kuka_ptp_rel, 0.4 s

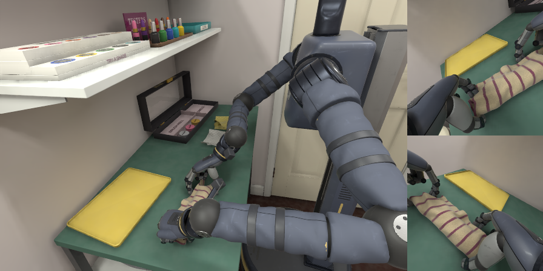R joints 51 -16 -93 84 13 -78 95, 366 285 477, -3 27 -96, 97 23 3, 74, tips 15 2 124, 24 91 126, 6 91 125, -10 40 66, -22 39 60. L joints -45 54 34 110 79 -45 -13, 367 465 479, 5 -18 -98, -99 10 -6, 46, tips 15 -17 124, 23 -77 125, 6 -78 126, -10 -40 66, -21 -39 60. Torso joints 686. Base. Camera 141 797 1021, 33 -80 -50, -94 -35 -6

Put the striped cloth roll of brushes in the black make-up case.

R: GRIP(74.3)
L: PTP_REL {A1 -0.19, A2 -0.21, A3 0.15, A4 0.12, A5 -0.01, A6 -0.02, A7 -0.14}
L: GRIP(27.6)
L: SET_thumb({thumb_x 0.1, thumb_y -4.3, thumb_z 0.1})
L: SET_index({index_x 0.1, index_y 7.1, index_z 0.1})
L: SET_middle({middle_x 0.0, middle_y 7.9, middle_z 0.1})
